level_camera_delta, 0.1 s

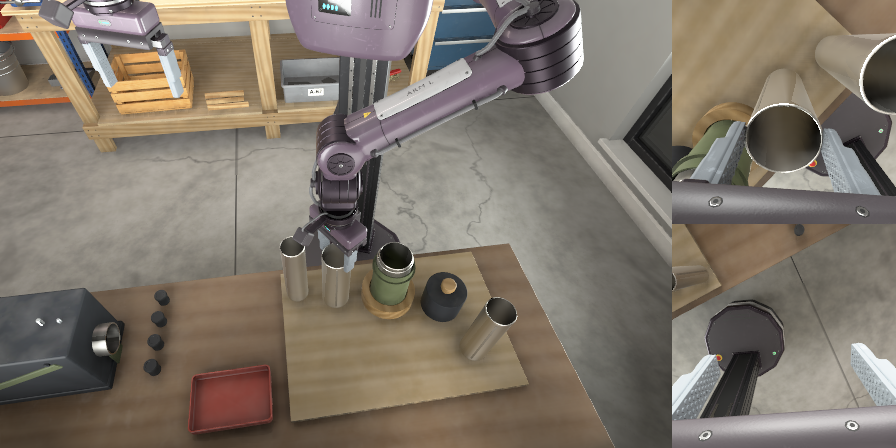R -309 363 577, 0 100 0, -97 0 22, 110. L 13 668 451, 0 100 0, -67 0 74, 63. Base. Camera 860, 1 78 62, 100 -2 0

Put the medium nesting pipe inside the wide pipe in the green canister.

R500500500 L500496500500500500490 B500500500
